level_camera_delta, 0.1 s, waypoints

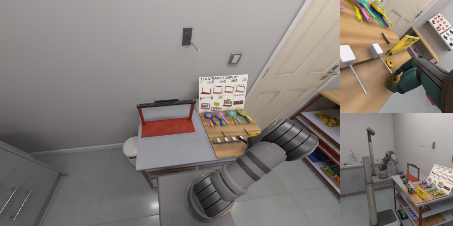R 519 711 332, 0 100 0, 90 0 43, 13, tips 13 22 105, 13 57 106, 5 36 62. Base. Head -8 47. Camera 1554, 0 73 68, 100 0 0

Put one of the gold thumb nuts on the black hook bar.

R500500499500499500487t500504499i500495498m500500500 B500500500
